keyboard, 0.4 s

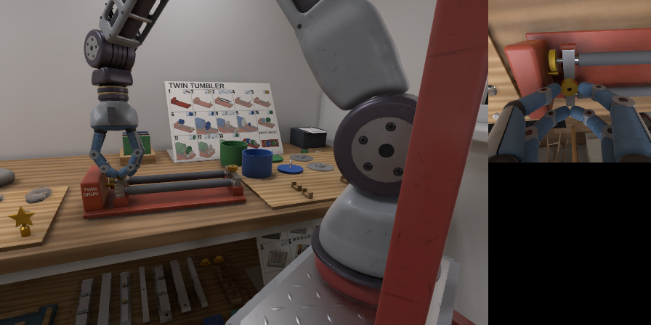R -266 206 601, 6 98 -18, 96 0 29, 23, tips 18 -19 146, 18 20 146, -18 7 143, -18 -7 142. Base. Camera 290, 1 28 96, 100 -3 0

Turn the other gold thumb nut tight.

> d9 w7 q39 z6 thumb 0 -3 0 index 0 4 0 middle 0 7 1 ring 0 -7 1
